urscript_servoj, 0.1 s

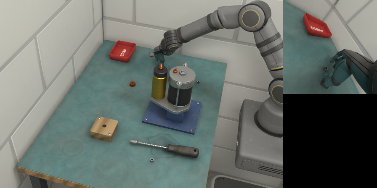R joints 34 38 20 93 -66 39 90, 542 -225 13, -1 0 -100, 49 -87 0, 21, tips 13 16 91, 14 63 91, 5 36 62. Torso joints 464. Base. Camera 320 977 901, 18 -73 -66, -96 -27 4
servoj([0.5881, 0.6669, 0.3464, 1.6309, -1.1524, 0.6726, 1.5632])
rq_move(188)
set_thumb([0.013, 0.016, 0.091])
set_index([0.014, 0.063, 0.091])
set_middle([0.005, 0.036, 0.062])
set_torso([0.464])
set_base([0.000, 0.000, 0.0000])

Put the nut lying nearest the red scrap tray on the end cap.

servoj([0.5792, 0.6894, 0.3253, 1.6435, -1.1905, 0.6285, 1.5989])
rq_move(203)
set_thumb([0.014, 0.020, 0.091])
set_index([0.014, 0.058, 0.091])
set_middle([0.005, 0.037, 0.062])
set_base([0.000, 0.000, 0.0003])
